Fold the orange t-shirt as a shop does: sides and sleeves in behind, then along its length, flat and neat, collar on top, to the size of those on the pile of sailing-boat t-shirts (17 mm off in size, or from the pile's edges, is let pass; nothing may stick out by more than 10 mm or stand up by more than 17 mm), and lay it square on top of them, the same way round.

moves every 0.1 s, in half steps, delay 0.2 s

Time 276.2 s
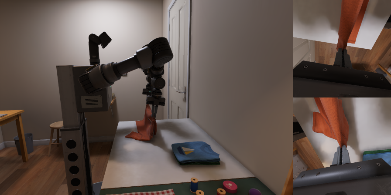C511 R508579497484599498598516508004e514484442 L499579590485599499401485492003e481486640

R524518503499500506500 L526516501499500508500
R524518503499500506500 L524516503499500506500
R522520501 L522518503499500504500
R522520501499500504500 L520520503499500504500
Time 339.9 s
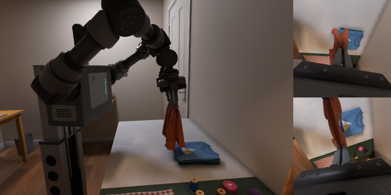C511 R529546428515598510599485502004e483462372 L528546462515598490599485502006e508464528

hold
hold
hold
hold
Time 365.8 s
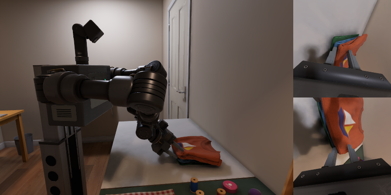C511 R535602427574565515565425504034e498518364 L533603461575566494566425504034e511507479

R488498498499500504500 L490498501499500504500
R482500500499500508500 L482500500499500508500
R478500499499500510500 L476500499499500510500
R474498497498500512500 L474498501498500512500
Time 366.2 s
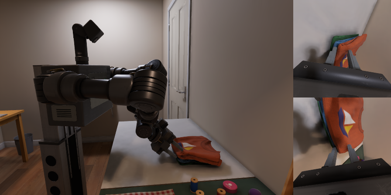C511 R533602427572567514568426504034e499517364 L531602461573568494568427505034e511506480

R473498493498500514500 L471498502498500514500
R473496491498500516500 L473494505500500516500
R477490491498500516500 L475490505500500516500
R481482492498500514500 L479484505498500516500
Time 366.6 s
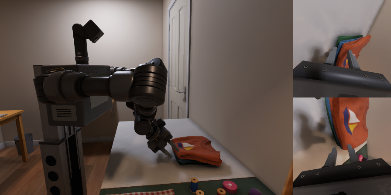C511 R528601426566574514574433505034e499513366 L525601461566575494575434505034e512503483

R487478490498500514500 L485480508498500514500
R493484493 L493484505
hold
hold
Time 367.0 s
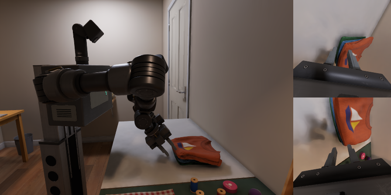C511 R525598424559580513580440506034e498507364 L522598463559580493580441506034e514498490

hold
hold
R500500502
hold
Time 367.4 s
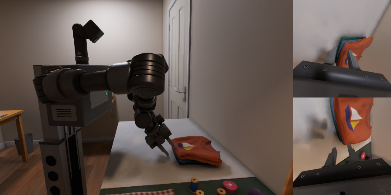C511 R525598424559580513580440506034e498507364 L522598462559580493580441505034e514498490

R500500502
hold
R502500502
hold
hold
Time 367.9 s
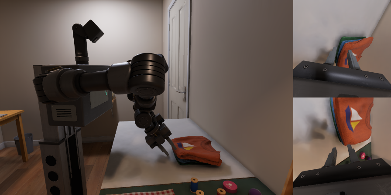C511 R525598424559580513580440506034e498507365 L522598462559580493580441505034e514498490

R498500500
R500496500502500502500 L500496502500500502500
R500490498 L499490504
R504482497499502504500 L503482506499498504500
R507474495499502506500e493464495 L505474507499498506500
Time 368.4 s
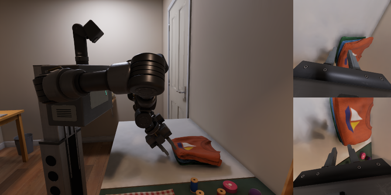C511 R525597424558580514581441505034e498506364 L522597463559581493581442506034e515497491

R509464493501500508500 L509466509499498508500
R511460491501500510500 L511460511499498510500e505456555
R515460490500500512500 L512460514498498512500e504456563
R519462490500502512500 L516462514498498512500
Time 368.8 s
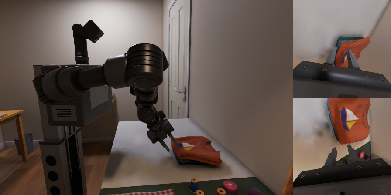C511 R527591423554583513584445505034e496499361 L524591465555584494584446507034e516490500

R523468491500502512500 L520468515498498512500
R523476491500500514500 L522476517498498512500
R526480489500498514500 L524482515498500512500
R530482490498500512500 L527482513498500512500
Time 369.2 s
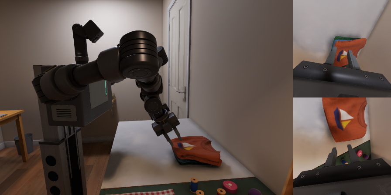C511 R531584421546588513588453504034e493493358 L528584468547588494588453509034e517484513

R532484490498500512500 L528482516500500512500
R533484492498500512500 L532484516500500514500
R537484491498498512500 L536486517498500514500
R541486491498498512500 L538488517498500512500
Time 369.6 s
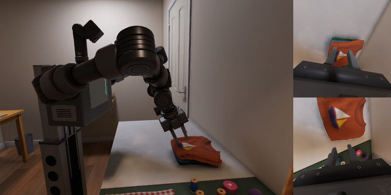C511 R537580419537592513592462504034e492491358 L534580471539592493592462509034e517483524

R543488491498500512500 L540490517498502512500
R546490490498500512500 L544490516498502512500
R548492490498500512500 L546492516498500512500
R549494492500500512500 L548494516498500512500e498500514
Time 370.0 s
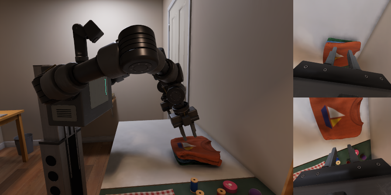C511 R546578417529595512595470505034e493490361 L542578474530595492595470508034e518484533

R547496494501500510500 L544496516499500510500e499500510
R541498491499500508500 L541496513499500508500
R533498494497500506500 L533498510501500506500
R525498495499500504500 L525498509499500506500
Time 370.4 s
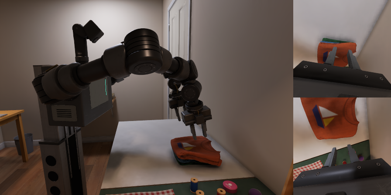C511 R556577415521597512597478506034e496491368 L551577477523597491597478508034e518484536

R514500498499500504500 L515498506
R506500499
hold
hold
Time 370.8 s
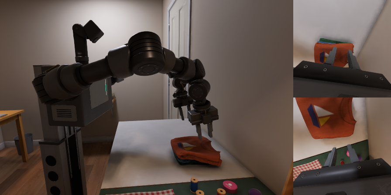C511 R560577415518598512598481506034e498492372 L555577478520598491598481509034e518485536

hold
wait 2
R500500498
hold
R498502498
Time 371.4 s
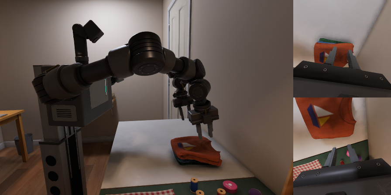C511 R560577414519598512598481506034e498492372 L555577478520598491598481509034e518485536

hold
hold
L500500500
R500500500 L500502500
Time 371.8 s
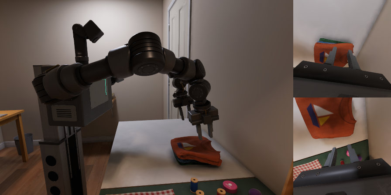C511 R560577414519598512598481506034e498492372 L555577478520598491598481509034e518485536

R504504499 L504506501502500502500
R508510499498500502504 L508510501502500502504
R514518498498500504500 L512518502503500504500
R519526496498498504507 L516526502503500504507
R521530497495498505500 L520534503503500506500
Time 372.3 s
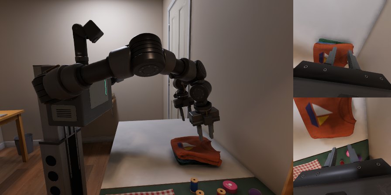C511 R561579414517598511598482506038e499493374 L557579478519598492598482508038e519487535

R521534495495500505503 L520536503503500506503
R519536496495500505500 L518536502503500506500
R517536496495500505504 L516536502503500506504
R512536498495500505500 L510536501503500506500
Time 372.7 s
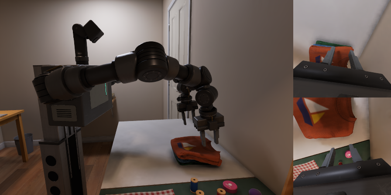C511 R565586413513599508599486507044e502499382 L561586479514599495599487508044e521492530

R508536497495500505500 L508538501503500506500
R504538499495500505500 L504538501503500504500
R502538498496500503500 L502538500503500504500
R500538500 L500538500
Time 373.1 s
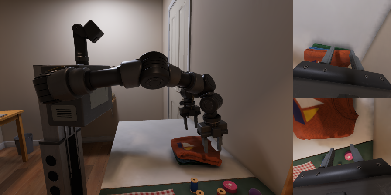C511 R568594412509599505599491508048e504506390 L562594479509600497599491507048e522498526

R500538500498500500503 L500538500500500500503
R500536500500500500500 L500536500e503518492
R500534500 L500532500e503518494
R500526500 L498526498e503518494
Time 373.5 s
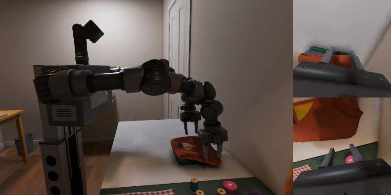C511 R568602412508600503599492508051e505511392 L563602479508600498599492508051e523504524

R500518498 L498518500e502516498
L500508500e501504496
Le500502500
hold
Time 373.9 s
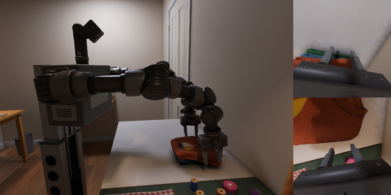C511 R568606412508600504599492508051e505515393 L562606479508600498599492508051e523506523

hold
R500500500
R500502502
L500500498
R497502506 L501502496
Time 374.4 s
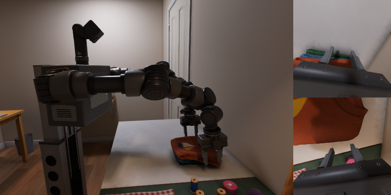C511 R568606412508600504599492508051e505515393 L562606479508600498599492507051e523506523

R497502506 L501502494
R499504510 L501502492
R499502510 L499502490
R498502512 L500502488
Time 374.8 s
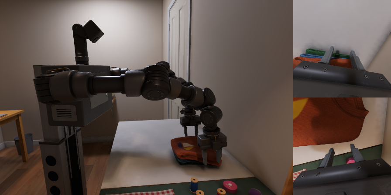C511 R567606413508600504599492508051e505515394 L563606478508600498599492508051e523507522

R498500512 L502500488
R498500514500502502500 L502500486
R498500512 L502500488
R498500514500500500500 L500500488
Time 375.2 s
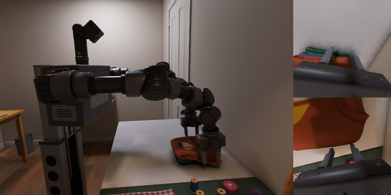C511 R567607416508600504599492508051e505515396 L563607476508600498599492508051e523508520

R498500514 L500500488
R498500514500500500497 L500500486
R498500514 L502500488
R498500514 L502500488500500500497
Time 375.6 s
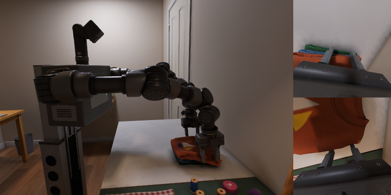C511 R567607419508600504599492507051e505516398 L563607473508600498599492507051e523508517

R498500514 L502500488500500500496
R498500516 L500500488500500500508
R498500516 L500500486
R498500516 L500500486500500500503
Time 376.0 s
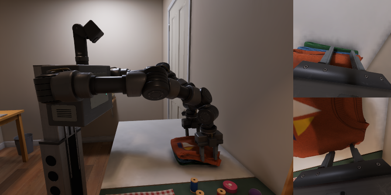C511 R567607421507600503599492507048e505516400 L563607471508600498599492508047e523509515

R500502514500500500503 L502500488
R500502514 L502502488
R498500512 L501502490
R499500510 L499502490
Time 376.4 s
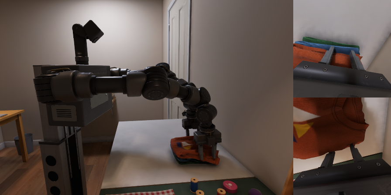C511 R567607424507600503599492507048e505516403 L563607468508600498599492508050e523509512

R499500508500500500497 L501500494
L501500494
hold
hold
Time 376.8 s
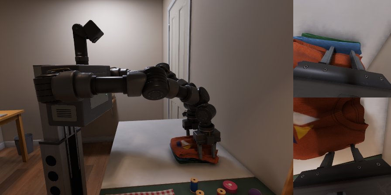C511 R566607426507600503599492507050e505516404 L563607467508600498599492507050e522510511

hold
hold
hold
R500500500500500500503
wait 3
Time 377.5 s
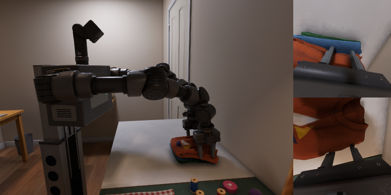C511 R566607426507600503599492507050e505516404 L563607466508600498599492507050e522510511

R500500502500500500497
hold
hold
hold
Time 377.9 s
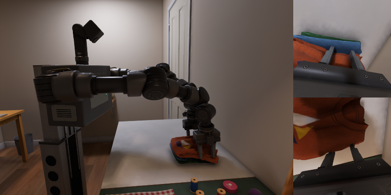C511 R566607426507600503599492507048e505516404 L564607466508600498599492508050e522510511

hold
hold
R500500500500500500503
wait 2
R500502500502500500497
hold
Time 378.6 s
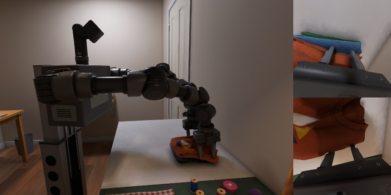C511 R567607426507600503599492507051e505516404 L564607466508600498599492508050e522510511

hold
hold
R500500502
hold
hold
R500500500500500500503
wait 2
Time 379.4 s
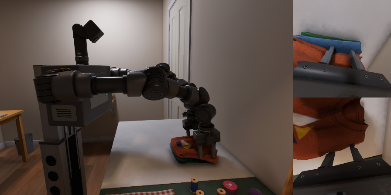C511 R567607426507600504599492507048e505517404 L564607466508600498599492508050e522510511

hold
R500500500500500500497
hold
hold
hold
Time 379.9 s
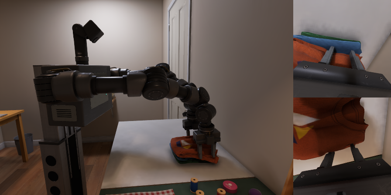C511 R567607426507600504599492507048e505517404 L564607466508600498599492508050e522510511

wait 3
R498500502500500500503
hold
R500500500
hold
R500500500500500500497
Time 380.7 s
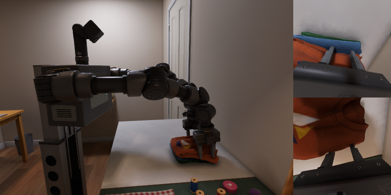C511 R566607426507600503599492507051e505516403 L564607466508600498599492508050e522510511

L500500502
R501500496 L499500504
R501500492 L499500508
R500500488 L498500512
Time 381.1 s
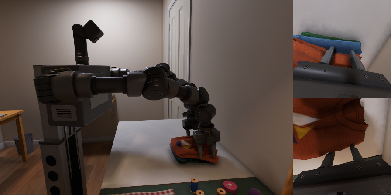C511 R566607426507600503599492507048e505516403 L563607467508600498599492507050e522510511

R500500484 L500500514
R503500480 L498502516
R503500478500500500503 L498500518
R503500476 L497500520
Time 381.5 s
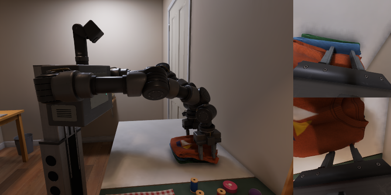C511 R567607423507600503599492507048e505516401 L563607469508600498599492508050e523509514

R501500476 L499500520
R501498478 L498500518
R501498480 L498500518
R502500482 L498500518e500492514
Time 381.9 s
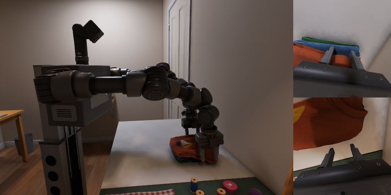C511 R567607418507600503599492507051e505516398 L563607473508600498599492508050e523509518

R502500484 L500500516498500500500e500492514
R502498488 L500500514
R502492488500498498500 L498494514
R501482490 L498482512
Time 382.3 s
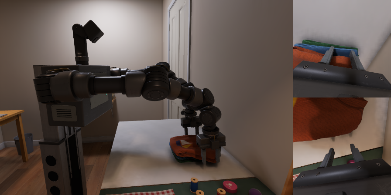C511 R567607415507600504599492507051e505516395 L563607476508600497599492508050e523507521

R499466490 L499466510
R499454492 L499452508
R499448494 L499446508
R498448498502500500500 L497450506
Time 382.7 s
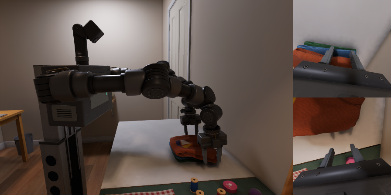C511 R568602413508600504599491508051e505511392 L563602479508600497599492508050e523503524

R498450500502500498500 L498454504498500498500
R496452501502500496500 L498456502499500496500
R494452503504500497500 L496456501497500496500
R489452505504500497500 L492456503497500496500
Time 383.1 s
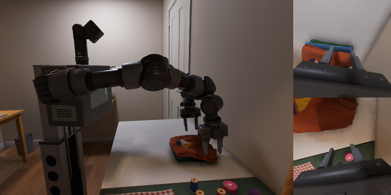C511 R567592412509599505599490508051e503503389 L562592480509599496599491508050e522496528

R487454504504500497500 L490460503499500496500e490466517
R487456506502500496500 L490462501499500496500
R485462506502500496500 L490468499499500496500
R487466506 L492472499
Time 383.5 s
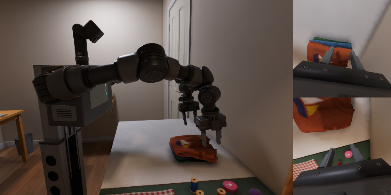C511 R565582413512599508599487508051e501495383 L561583480513599495599488508050e520490531

R489474505502500498500 L492478501498500498500
R491480505 L494482499
R494488503 L496488499
R498494502
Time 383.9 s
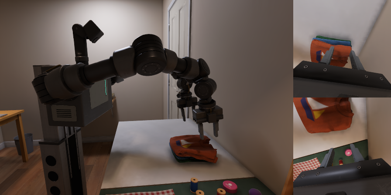C511 R563576414514599509599485507051e499491380 L559578480515599493599486508050e519487534

R500498500
hold
hold
hold
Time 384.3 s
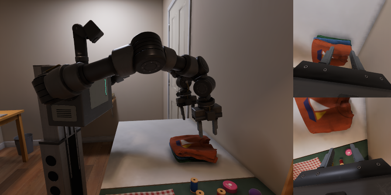C511 R562574415514599509599485507051e499490380 L559577480515599493599486508050e518486534

B506500509
L500500500 B516500524
R504502502 L504502502 B525501539
R509506507500500500500 L509506507 B527501543
R507504507 L505506507498500500500 B521501533
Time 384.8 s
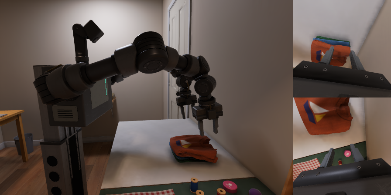C511 R568574421514598510598485512051e510490385 L561576486516599494598485512050e520486540

B510500514
R489492491 L489492493
hold
hold
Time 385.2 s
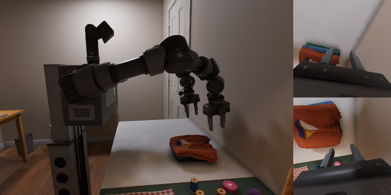C511 R581575435512599510597486520051e520490391 L569578499515599494597486520050e520486548

L502500502
hold
hold
hold
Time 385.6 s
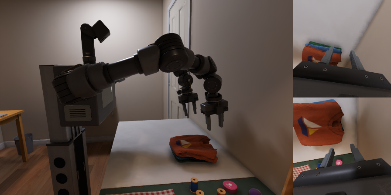C511 R578574433513598511597485519051e520490390 L567577498516599495597485520050e520486547

hold
R496496499
hold
R504506502 L502506496
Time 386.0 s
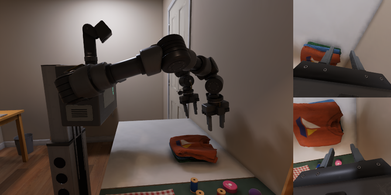C511 R578574433513598511597485519051e520490390 L567576497516599495597485520050e520486547

R504510502500502502497 L500508488500502502500
R503518504502502502500 L497512475
R505526507501504504500 L498520468499504504503
R507534509501504504500 L499526460499504506500
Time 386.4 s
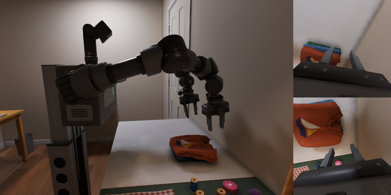C511 R579576434513599511597485518048e520492392 L567578496515599494597486519050e521487545

R509536509501504504497 L500530456497506506505
R509536511503504504500 L498530453497506506500
R507536511503504504500 L496528455498506504500
R507536511501506504500 L496528455499506504500
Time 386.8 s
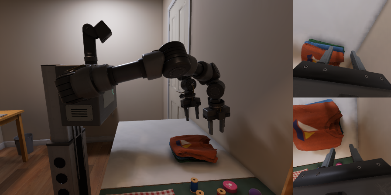C511 R581583435510599512598488516045e522498396 L567583488512599493598490516055e524492537

R509536511501506504497 L498528455499504504503
R509536511501504506500 L498530453499504506500
R509536511503504504500 L498530453497506506500
R507536511501504504500 L498528455497506506500
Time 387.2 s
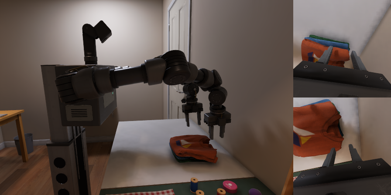C511 R582590438507599513599492511042e523505402 L566589478508599492599493513058e526498528

R507532509501504504500 L497526459499504504500
R505526509501504504500 L498522466499504504500e499514460
R505520507502504502497 L499516474
R503512504 L500508484
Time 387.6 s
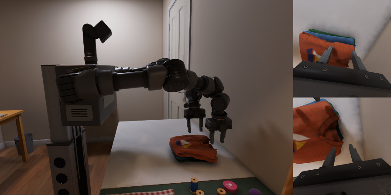C511 R584597440503599515599495509042e524512408 L565595469504600491600497509058e526503519

R502504500500500500497
R500500500
L498500500
L498500500500502500500
